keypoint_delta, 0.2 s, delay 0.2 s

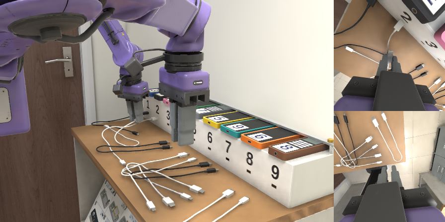R 28 214 584, 0 100 0, 46 0 -89, 14. L -101 328 1074, 8 99 14, 84 0 -54, 15. Base. Camera 387, 0 27 96, 100 0 0

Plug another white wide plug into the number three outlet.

R500500500 L551509493496499488534500485 B500500500
